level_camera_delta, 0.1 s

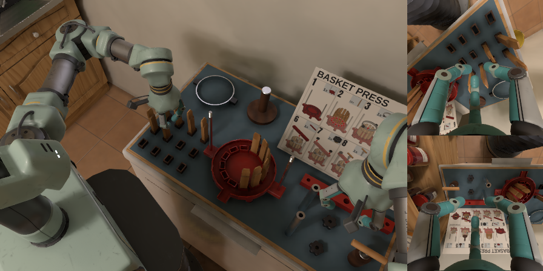R 268 627 220, 0 100 0, -43 0 91, 44, tips 0 -30 146, 26 15 146, -26 15 147. L -128 813 561, 1 100 0, -77 1 63, 23, tips 0 27 146, 13 -8 147, -13 -8 146. Base. Camera 990, -2 85 52, 100 3 0

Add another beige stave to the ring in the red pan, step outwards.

R500500500t500501499i500501500m500500499 L476518530500491500499t500500500i500500500m500500500 B500500500
